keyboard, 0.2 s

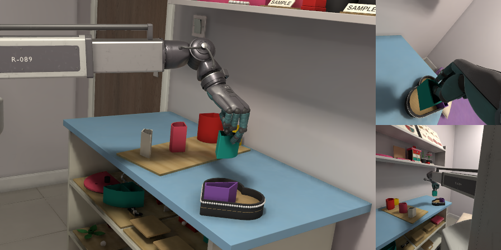R 142 325 1096, 4 100 -5, 74 -6 -67, 0, tips 16 43 121, 23 58 122, 6 54 122, -8 29 65, -17 31 57. Base. Camera 490, 2 27 96, 100 -8 0

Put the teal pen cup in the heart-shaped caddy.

> d24 f4 s42 e10 l1
